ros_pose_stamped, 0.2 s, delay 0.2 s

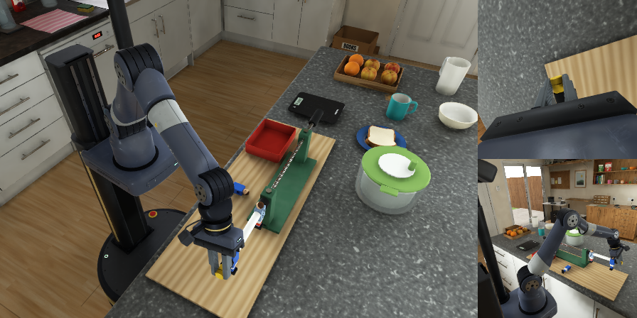R 626 -224 143, 26 -27 -93, -97 -12 -23, 23. Base. Camera 894 -537 899, -42 60 -69, 82 58 1
pose: {position: {x: 0.6259, y: -0.2240, z: 0.1432}, orientation: {x: 0.725, y: -0.662, z: 0.188, w: 0.014}}
gripper: {position: 0.0226}
base: {forward: 0.0000, left: 0.0000, turn_left: 0.000}

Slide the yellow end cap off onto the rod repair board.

pose: {position: {x: 0.6290, y: -0.2482, z: 0.1427}, orientation: {x: 0.726, y: -0.661, z: 0.189, w: 0.013}}
gripper: {position: 0.0000}
base: {forward: 0.0001, left: 0.0000, turn_left: 0.000}
